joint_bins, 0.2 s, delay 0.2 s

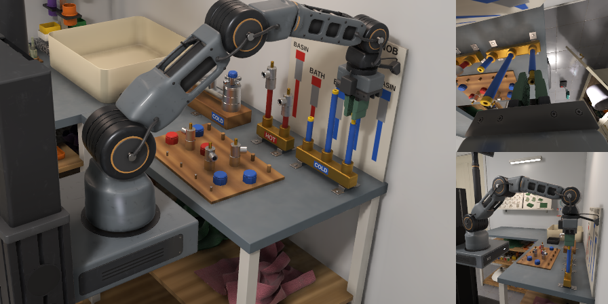R joints 9 45 61 1 74 -9, 634 -84 966, 0 1 -100, 1 -100 -1, 13. Torso joints 450. Base. Camera -546 -1057 1667, 56 67 -48, 79 -62 5

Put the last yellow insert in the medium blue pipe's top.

128 129 130 128 125 128 23 128 128 128 128
